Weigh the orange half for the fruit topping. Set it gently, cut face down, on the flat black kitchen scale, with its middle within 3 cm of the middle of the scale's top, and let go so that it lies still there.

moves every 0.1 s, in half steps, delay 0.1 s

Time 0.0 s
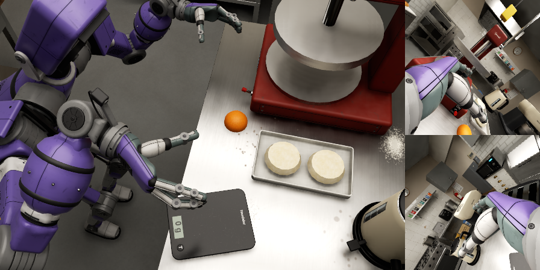C560 R494656323598514512510509401096t515488623i521606624m504606625r487607622e409691294 L510709456539507408408510461096t515512623i521394624m504394625r487393622e431773500

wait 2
Ri501500500r500489501
Ri502500500m501500500r500458494
Rm502500500r502436467
Rm502500500r503448447
Ri501500500r502476456
Rr501496478
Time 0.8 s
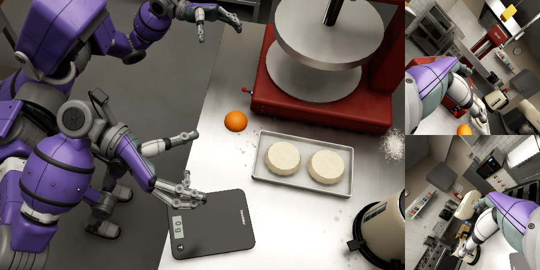C560 R494656323598514512510509401096t515488623i523606624m506606625r489543592e409691294 L510709456539507408408510461096t515512623i521394624m504394625r487393622e431773500

Rr500499493
Ri500498501r500500495
R503506510498498501500t500505501i500494501m500495500
R507516528497496504500i500494501
R512528548495492507500t500504501m500495500
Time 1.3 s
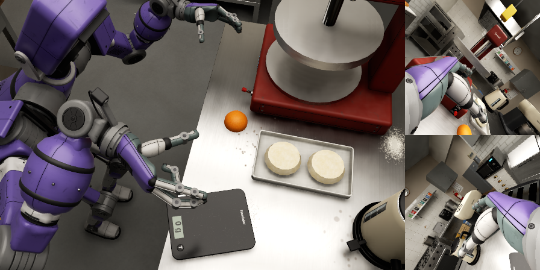C560 R494656324598515512511509401096t515489623i524603625m506605625r490540567e409691295 L510708456539507408408510461096t515512623i521394624m504394625r487393622e431773500

R516538565494490510500t500504501m500499500
R520544573492488511500t500510502i500497501m500497501r500500498
R521550581491486513500t500503501i500499500m500499500r500500499
R520554583491486513500t500507501i500497501m500496500r500500498
R521556585491484513500t500509501i500495501m500494500r500500497e546494527
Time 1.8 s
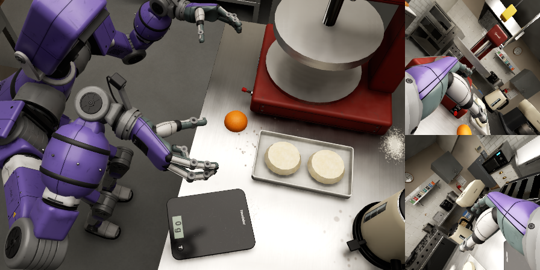C560 R498666339595523519519504402086t515498625i524598626m506600626r490540565e419690299 L510708456539507408408510461096t515512623i521394624m504394625r487393622e431773500

R523558584491484513500t500511501i500494501m500494500
R523558580490486512500t500493499i500503499m500502500r500500502
R523562580490486512500t500489498
R522562578491484513500
R522564578491484513500
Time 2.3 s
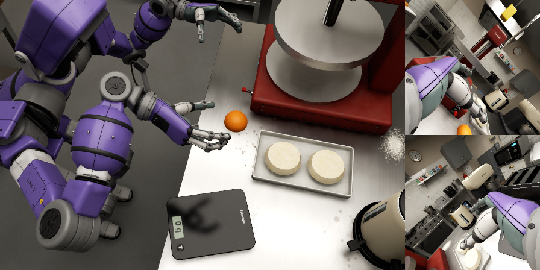C560 R505684365588538530533498406083t515499626i524597626m506598626r490540565e433690308 L510708456540507408408510461096t515512623i521394624m504394625r487393622e431773500

R524568577491484513500e544504541
R523572575491486513500e536492538
R521572570490486512500e535498541
R522576567491484513500e537516540
R522578565491484513500e537526540
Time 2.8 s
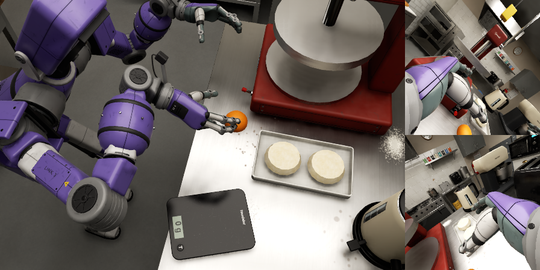C560 R510703386578551538547494412089t515495624i524599625m506599626r490540566e445691319 L510709456540507408408510461096t515512623i521394624m504394625r487393622e431773500

R523582562489486514500e536526542
R523584556490486512500
R522588549490484512500
R522590545491484513500
R519584535493486512500
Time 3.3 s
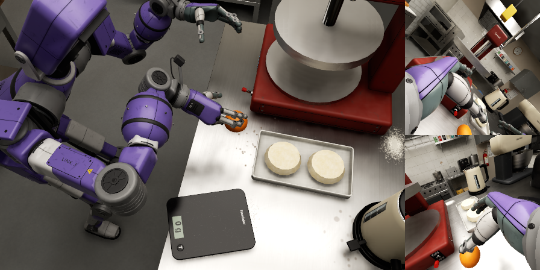C560 R516727403564564542560492420089t515495624i524599625m506599626r490540566e454699330 L510709456540507408408510461096t515512623i521394624m504394625r487393622e431773500

R515578526494488510500
R511560514495492507500
R508542507495494504500
R504524503497496504500
R501508502
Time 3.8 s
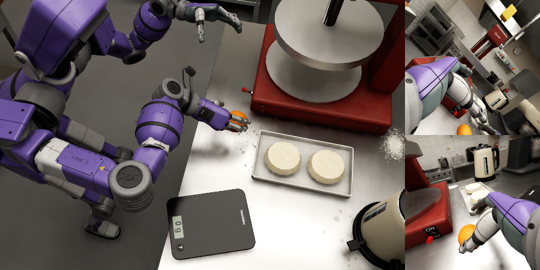C560 R520746409555571544568493427089t515495624i524599625m506599626r490540566e457707335 L510708456539507408408510461096t515512623i521394624m504394625r487393622e431773500

hold
R500500500
hold
R501502502
R502506504
R503508505
R504508505
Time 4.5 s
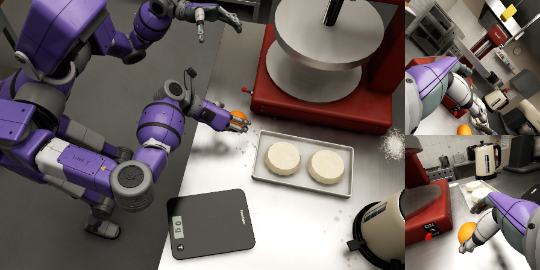C560 R520748410554572544568494427089t515495624i524599625m506599626r490540566e458708335 L510708456539507408408510461096t515512623i521394624m504394625r487393622e431773500

R504508505
R503510505
R503510505
R504510503
R504510503
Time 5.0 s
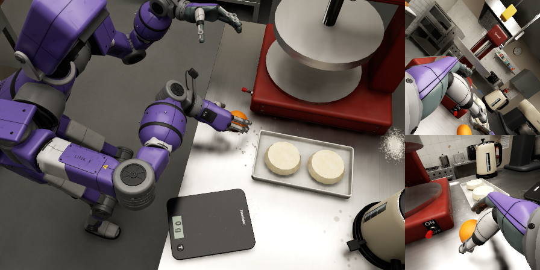C560 R521750411554572544568494427089t515495624i524599625m506599626r490540566e458710337 L510709456539507408408510461096t515512623i521394624m504394625r487393622e431773500

R502510504
R502510504
R502510504
R501510502
R501510502
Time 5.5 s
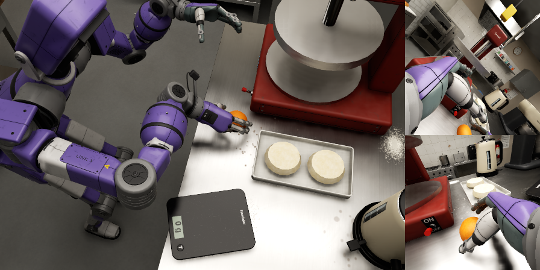C560 R522753412554572544568494427089t515495624i524599625m506599626r490540566e459711338 L510708456539507408408510461096t515512623i521394624m504394625r487393622e431773500

R501510502
R500510500
R500510500
R500512500
R500512500
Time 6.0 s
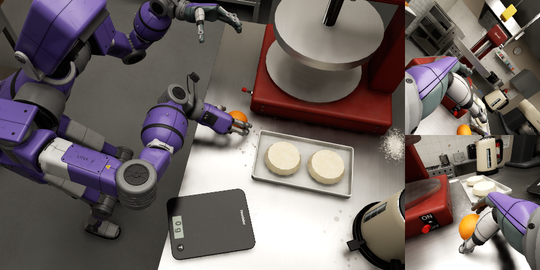C560 R522756412554572544568494427089t515495624i524599625m506599626r490540566e459713339 L510708456539507408408510461096t515512623i521394624m504394625r487393622e431773500

R500510500
R500500500
hold
hold
hold
hold
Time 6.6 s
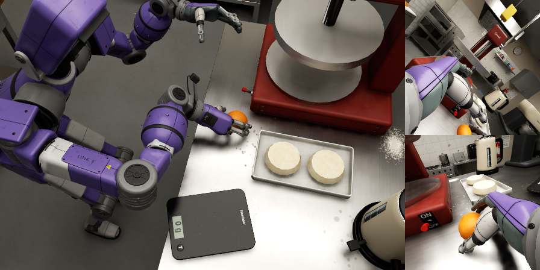C560 R522757412554572544568494427089t516495624i524599625m506599625r490540566e459714339 L510708456539507408408510461096t515512623i521394624m504394625r487393622e431773500

hold
Rt499502500i500498500m500498500
Rt499505500i500495500m500495500
hold
Rt500505500i500496500m500495500
Rt500505500i500496500m500495500
Rt500505500i500496500m500495500
Rt499505500i500496500m500495500
Rt499505500i500496500m500495500
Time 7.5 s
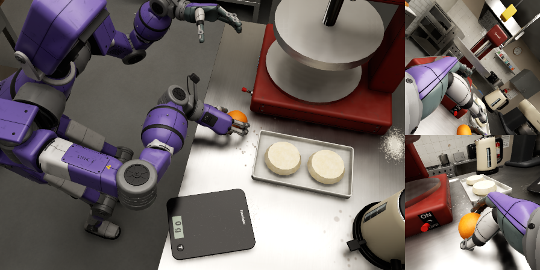C560 R522757412554572544568493427074t516503624i523591626m506592625r490540566e459714339 L510708456539507408408510461096t515512623i521394624m504394625r487393622e431773500

Rt500504500i500496500m500495500
Rt500501500i500496500m499500500
Rt500499500i500496500
Ri500495500
Rt500506500i500499500m500497500
Rt500514500i500497500m500494500r500500497
R499500498t501521499i500494500m500490499
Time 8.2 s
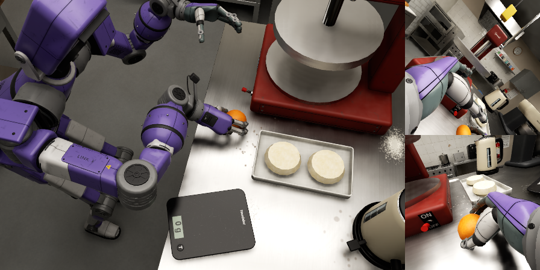C560 R522757412554572544568493427068t515504624i524584626m506590625r490540566e459714339 L510708456539507408408510461096t515512623i521394624m504394625r487393622e431773500

R499492498500502500500t501518499i499492500r500500497
R500482496500504500500t501518499i499491500m500489499r500500497
R497466488500506500500i499491500
R492454475500510500500r500500497
R486448453500514500500r500501497
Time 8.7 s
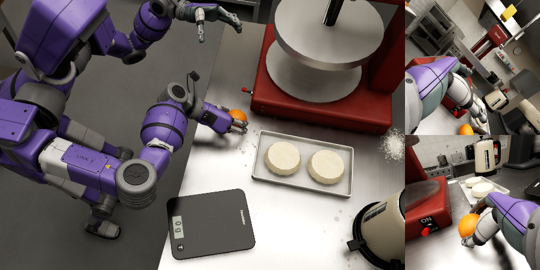C560 R522753411555572542566493425062t515508625i524584626m506588625r490540561e459712338 L510709456539507408408510461096t515512623i521394624m504394625r487393622e431773500

R482450431500516500500
R480458417500518500500i499492499r500501497
R477468411500520500500
R477476411500518500500
R476482409500518500500r500501499
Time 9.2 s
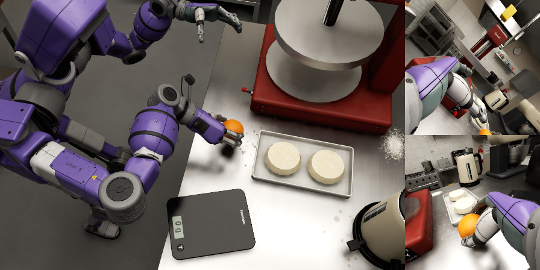C560 R517741392561572533554493416062t515508625i523583626m507588625r490541557e453705326 L510708456539507408408510461096t515512623i521394624m504394625r487393622e431773500

R477488407500518500500
R476492405500520500500
R476498405500520500500e448492447
R476502409498518501500e448496452 Le500500500
R475506408498518501500e442502450
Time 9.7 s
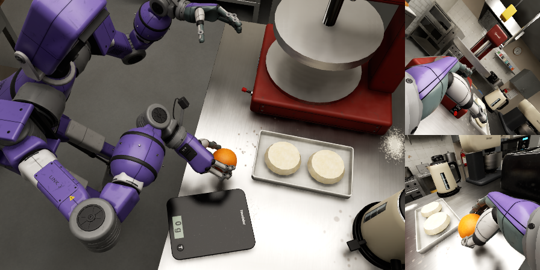C560 R511738366566572523538494408062t515508625i523583625m507588625r490542556e440704310 L510708456539507408408510461096t515512623i521394624m504394625r487393622e430773500

R475510408500518500500
R476514409500518500500
R477526411500520500500
R482532426500516500500
R485536443500514500500
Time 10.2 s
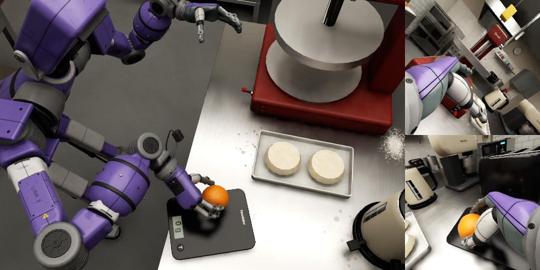C560 R504742340569572511522494403062t515508625i523583625m507588625r490542556e423706298 L510708456539507408408510461096t515512623i521394624m504394625r487393622e430773500

R491532464500512500500
R496528482498508501500
R498516496
hold
hold
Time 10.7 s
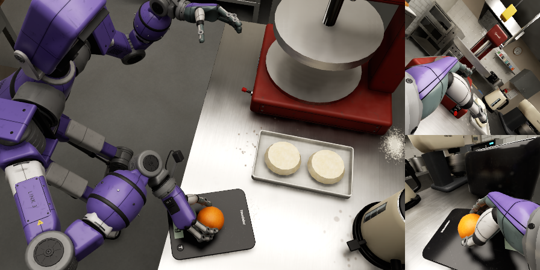C560 R502750331569572504514493401062t515508625i523583625m507588625r490542556e419710296 L510709456539507408408510461096t515512623i521394624m504394625r487393622e430773500

R500498500
hold
R500504500
R500508500
R500512500
R500512500
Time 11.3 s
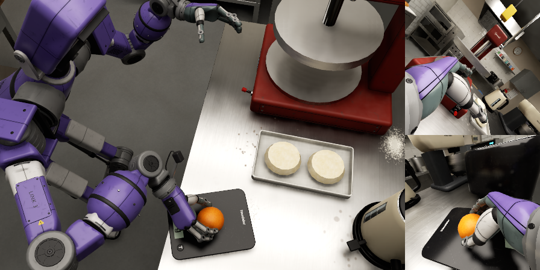C560 R502751331570572504514493401062t515508625i523583625m507588625r490542556e419711296 L510708456539507408408510461096t515512623i521394624m504394625r487393622e430773500

R500510500
R500510500
R500500500t500518498r500501500
hold
hold
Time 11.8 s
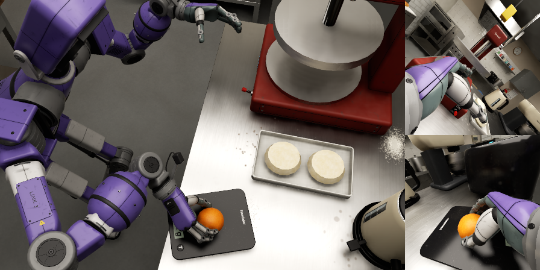C560 R502752331570572504514493401062t516508625i523583625m507587625r490542556e419712296 L510708456539507408408510461096t515512623i521394624m504394625r487393622e430773500

hold
hold
hold
Rt500516499i500494500m500492499
R500502500t500507500i500497500m500496500
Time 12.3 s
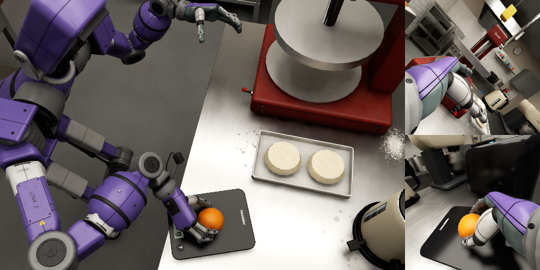C560 R502752331569572504514493401062t515508624i523583625m507587625r490543556e419712296 L510708456539507408408510461096t515512623i521394624m504394625r487393622e430773500

Rt500499500i500501500m500501500
R500498500
R500492500t500499500i500502500m500502500
R499482498t500499500i500502500m500502500
R496468500t500497500i500504500m500504500
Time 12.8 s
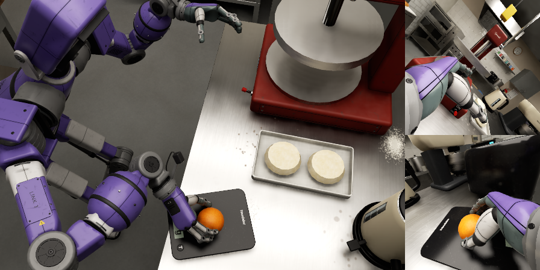C560 R502751331569572504514493401067t515506624i524585625m507590625r490543556e419711296 L510709456539507408408510461096t515512623i521394624m504394625r487393622e430773500

R491456500t500491500i500511500m500509500r500498504
R484440499t500486500i500515500m500513500r500499505
R473428495t500485499i500514500m500513500r500499505
R462428494r500499505
R454436493i500504499r500499505
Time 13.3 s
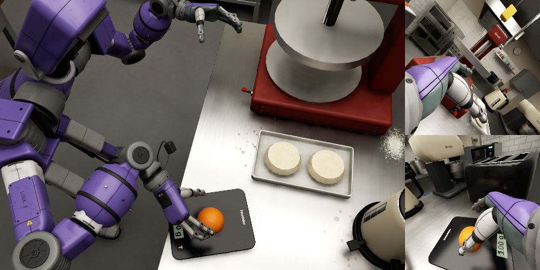C560 R497736330570572504513493401096t515490624i524603625m507605626r490542561e415706295 L510708456539507408408510461096t515512623i521394624m504394625r487393622e430773500

R450442493r500499504
R451450495i500503499
R460462495
R471474494
R485488496
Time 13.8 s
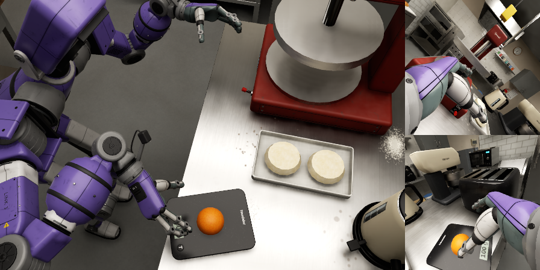C560 R484722329570572504514493401096t515488623i524605624m507607626r490540566e406701292 L510708456539507408408510461096t515512623i521394624m504394625r487393622e430773500

hold
R500500500
hold
hold
hold
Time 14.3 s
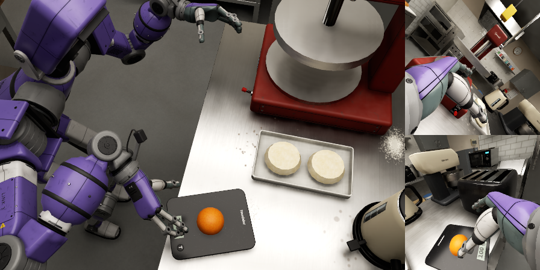C560 R483721328569572504514493401096t515488623i524605624m507607626r490540566e404701291 L510709456539507408408510461096t515512623i521394624m504394625r487393622e430773500

hold
hold
hold
hold
hold
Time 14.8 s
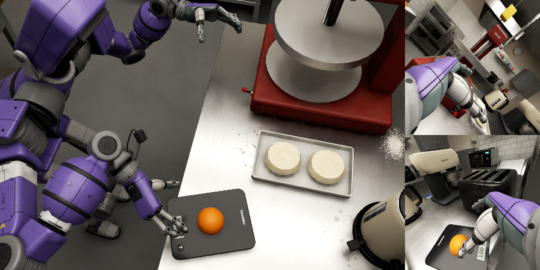C560 R483721328569572504514493401096t515488623i524605624m507607626r490540566e404701291 L510708456539507408408510461096t515512623i521394624m504394625r487393622e430773500

done
